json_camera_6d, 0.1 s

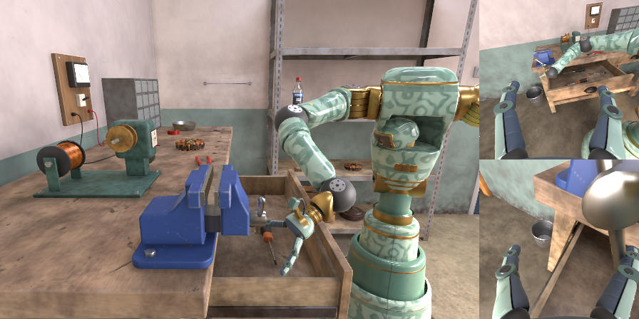R 51 164 502, -80 56 -21, -49 -43 76, 83, tips 0 -50 96, 0 69 84. L 523 -127 496, -97 16 18, 17 -9 98, 83, tips 0 50 96, 0 -49 97. Camera 1162, 0 -96 -27
{"right": {"position": [0.051, 0.164, 0.502], "rotation": [-0.336, -0.712, -0.617, -0.494, -0.425, 0.759], "gripper": 0.083, "thumb": [0.000, -0.050, 0.096], "index": [0.000, 0.069, 0.084]}, "left": {"position": [0.523, -0.127, 0.496], "rotation": [-0.176, -0.982, -0.065, 0.167, -0.095, 0.981], "gripper": 0.083, "thumb": [0.000, 0.050, 0.096], "index": [0.000, -0.049, 0.097]}}

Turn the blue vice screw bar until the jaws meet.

{"right": {"position": [0.051, 0.176, 0.452], "rotation": [-0.337, -0.712, -0.616, -0.500, -0.419, 0.758], "gripper": 0.083, "thumb": [0.000, -0.049, 0.096], "index": [0.000, 0.052, 0.095]}, "left": {"position": [0.523, -0.127, 0.496], "rotation": [-0.175, -0.982, -0.065, 0.166, -0.094, 0.982], "gripper": 0.083, "thumb": [0.000, 0.050, 0.096], "index": [0.000, -0.049, 0.097]}}
